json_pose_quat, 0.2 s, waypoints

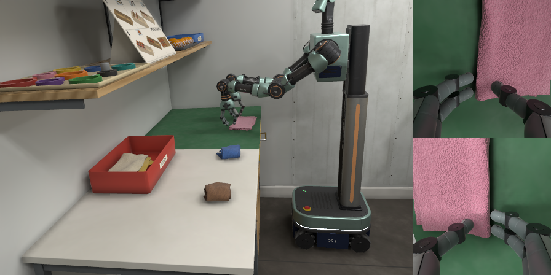R 594 -107 38, -13 5 -99, 99 2 -12, 23, tips 0 -21 145, 12 20 146, -12 20 147. L 608 95 38, -12 -4 -99, -99 8 12, 24, tips 0 21 145, 12 -20 146, -12 -20 146. Base. Camera 301 2054 630, 22 -92 -32, -98 -21 -7
{"right": {"position": [0.594, -0.107, 0.038], "rotation": [0.062, -0.699, -0.712, 0.026], "gripper": 0.023, "thumb": [0.000, -0.021, 0.145], "index": [0.012, 0.020, 0.146], "middle": [-0.012, 0.020, 0.147]}, "left": {"position": [0.608, 0.095, 0.038], "rotation": [0.058, 0.679, -0.731, -0.026], "gripper": 0.024, "thumb": [0.000, 0.021, 0.145], "index": [0.012, -0.020, 0.146], "middle": [-0.012, -0.020, 0.146]}, "base": [0.000, 0.000, 0.000]}

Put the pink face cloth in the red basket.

{"right": {"position": [0.593, -0.108, 0.031], "rotation": [0.061, -0.699, -0.712, 0.024], "gripper": 0.024, "index": [0.012, 0.020, 0.147]}, "left": {"position": [0.606, 0.095, 0.031], "rotation": [0.059, 0.680, -0.730, -0.025], "thumb": [0.000, 0.022, 0.145], "index": [0.012, -0.020, 0.147]}}
